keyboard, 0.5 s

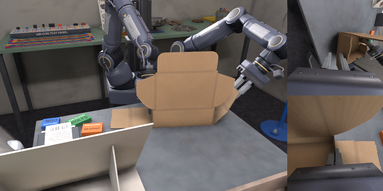R 25 452 720, 4 84 -54, -99 -1 -10, 2. L 340 400 765, -62 78 -4, -78 -62 -5, 23. Base. Camera 495, 0 47 88, 100 1 0

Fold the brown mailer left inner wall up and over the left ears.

R> x2 L> a45 f1 s8 k3 l1 z57
